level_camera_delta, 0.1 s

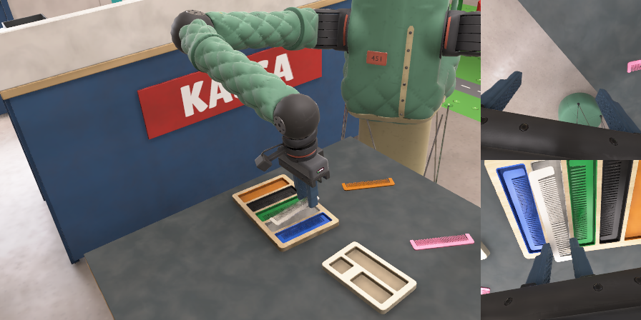R 83 639 819, 8 100 5, -54 0 84, 27. L 557 553 662, 0 100 0, -92 0 39, 110. Camera 685, -5 54 84, 100 10 0

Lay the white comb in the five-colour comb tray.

R499506499501508499494 L500500500500500500500
